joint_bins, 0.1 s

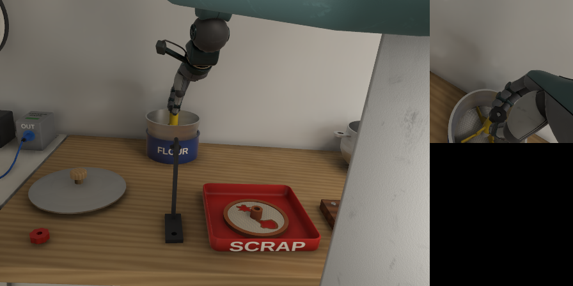R joints -1 67 101 -28 25, 630 42 129, 9 26 -96, 95 -32 1, 23, tips 10 28 124, 25 64 125, 6 68 126. Torso joints 901. Camera -205 274 384, 86 -36 -37, -36 -93 9

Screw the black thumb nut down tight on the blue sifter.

128 127 129 128 128 80 128 125 128 128 131 128 128 130 128 128
